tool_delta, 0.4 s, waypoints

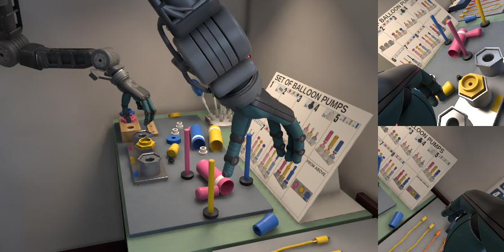R 108 258 472, -1 100 1, 86 0 50, 96, tips 15 -12 123, 21 106 124, 4 106 125, -13 107 122. L -174 400 1015, 0 100 -2, -95 1 30, 50, tips 15 -14 124, 24 -79 125, 6 -79 125, -10 -40 66. Base. Camera 1285, 0 38 92, 100 1 0

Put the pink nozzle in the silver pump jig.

R500500500500500500500t500500500 L426564499500499439501t500500500i500500499m500500499r500500500 B500500500
